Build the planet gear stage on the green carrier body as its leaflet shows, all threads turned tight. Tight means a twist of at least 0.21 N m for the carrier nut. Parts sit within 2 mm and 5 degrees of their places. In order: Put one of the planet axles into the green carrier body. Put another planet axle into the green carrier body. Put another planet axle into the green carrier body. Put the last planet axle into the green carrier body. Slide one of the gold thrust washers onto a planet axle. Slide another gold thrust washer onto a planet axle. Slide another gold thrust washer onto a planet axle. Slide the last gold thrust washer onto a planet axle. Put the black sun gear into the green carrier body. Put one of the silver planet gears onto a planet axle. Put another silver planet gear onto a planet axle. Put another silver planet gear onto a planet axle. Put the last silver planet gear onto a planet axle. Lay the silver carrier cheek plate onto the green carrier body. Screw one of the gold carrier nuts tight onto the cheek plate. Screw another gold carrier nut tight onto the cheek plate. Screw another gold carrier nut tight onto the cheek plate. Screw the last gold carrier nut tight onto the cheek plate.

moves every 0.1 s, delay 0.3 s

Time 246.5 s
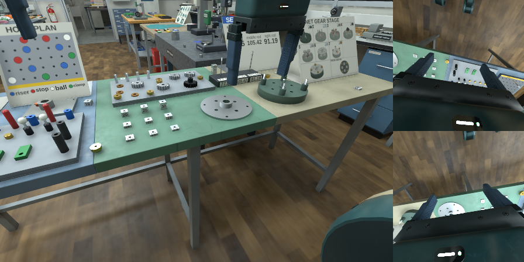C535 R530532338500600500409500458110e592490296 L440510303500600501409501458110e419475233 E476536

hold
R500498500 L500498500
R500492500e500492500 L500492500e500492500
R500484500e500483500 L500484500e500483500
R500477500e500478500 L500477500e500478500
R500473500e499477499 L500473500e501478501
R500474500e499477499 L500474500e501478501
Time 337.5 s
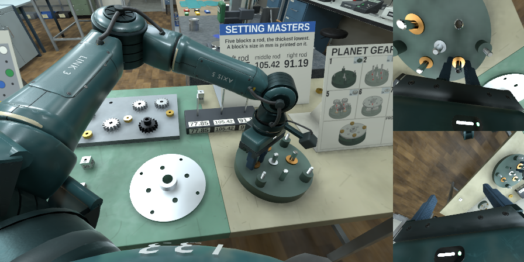C543 R609530269500600500414500550110e609487194 L541603326502600499422501438028e468528338 E530543

hold
hold
L500500500500500500512
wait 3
L500497500
L500489500
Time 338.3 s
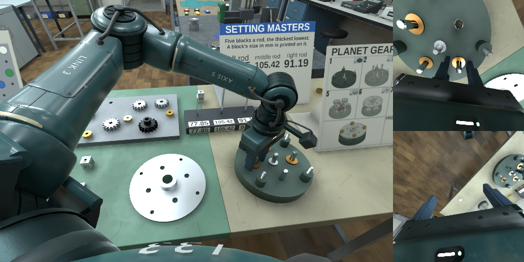C543 R609530269500600500414500550110e609487194 L541603326502600499422501438040e468528338 E530543

L500480500
L500472500
L493470502
L477472508500499500500
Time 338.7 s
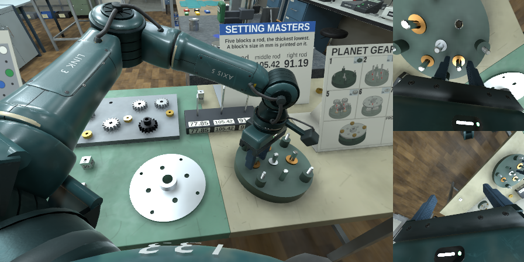C543 R609530269500600500414500550110e609487194 L541600326502600500422501438040e467527338 E530543

L461478515
L450487520500498500500
L445496521499498501500e444499496
L443500522499498501500
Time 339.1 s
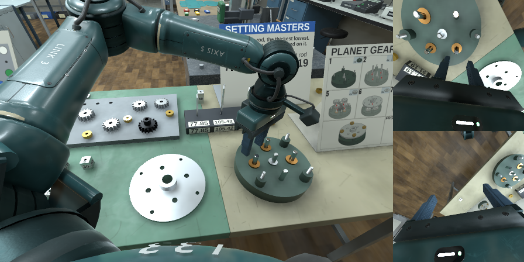C543 R609530269500600500414500550110e609487194 L534588329502600500422502437040e461522337 E530543

L442500522500498501500
L441500522500498501500
L443500522500498501504
L443501522
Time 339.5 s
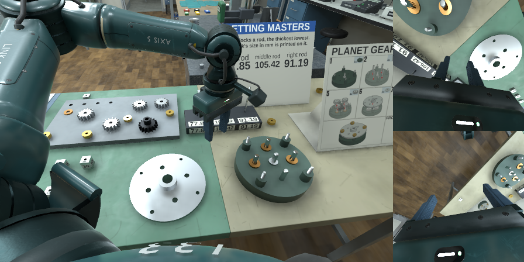C543 R609530269500600500414500550110e609487194 L511586338502600499424501435040e438521336 E530543

L442501522500498500500e455512475
L442500523500498500500
L442500523500498501500
L443501522500498501500
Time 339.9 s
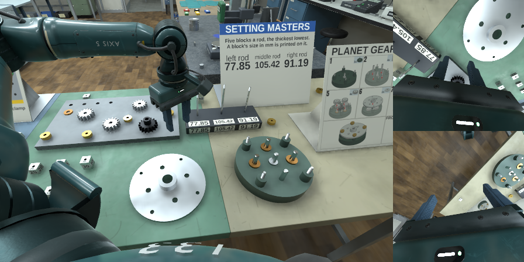C543 R609530269500600500414499550110e609487194 L486586347502600500425501433044e415527328 E530543

L443500522500498501500
L443500523500498501500
L443500523500498500500
L443500523500498500500
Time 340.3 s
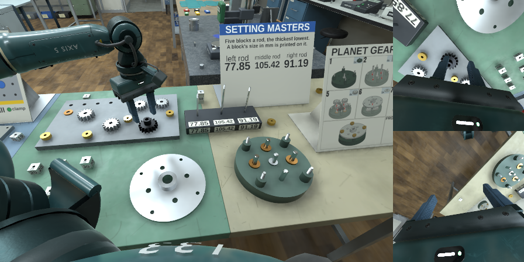C543 R609530269500600500414500550110e609487194 L461586357502600500428501431044e399533316 E530543

L443500522500498501500
L442501522500498501500
L443500523
L443500523500498501500
